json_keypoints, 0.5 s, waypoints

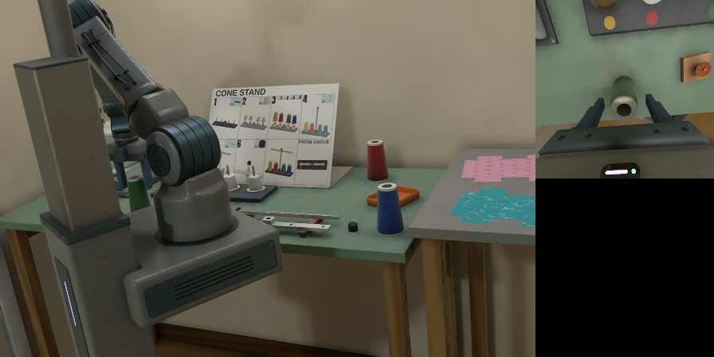R 143 535 91, 1 0 -100, 49 -87 0, 74. Base. Camera -426 -1098 595, 49 82 -30, 83 -55 -13
{"arm": {"points": [142.5, 535.3, 210.9, 119.9, 576.4, 90.8, 166.4, 494.5, 91.0]}, "base": [0.0, 0.0, 0.000]}

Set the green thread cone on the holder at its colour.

{"arm": {"points": [142.9, 535.6, 210.7, 130.2, 559.4, 90.7, 156.9, 512.3, 90.7]}}
